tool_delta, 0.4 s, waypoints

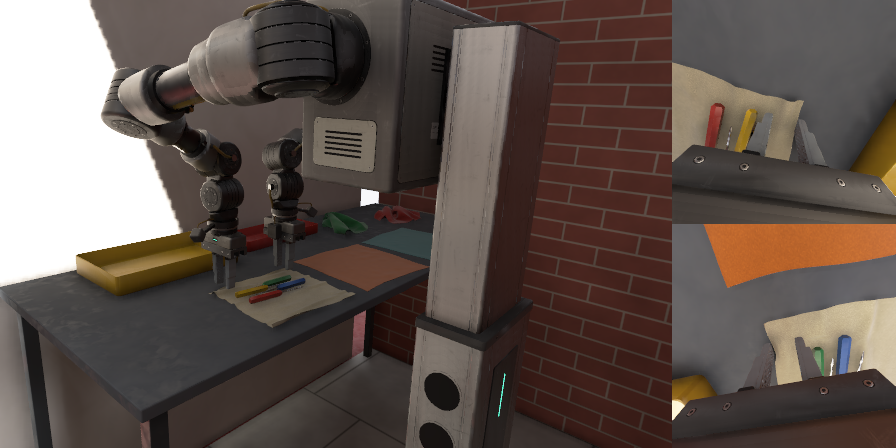R -122 417 1184, 0 100 0, 76 0 -65, 31. L -246 417 1041, 1 100 1, -77 0 64, 32. Base. Camera 448, 1 25 97, 100 -4 0

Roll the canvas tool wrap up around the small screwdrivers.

R485500511500497499501 L491500512501497500500 B500500500
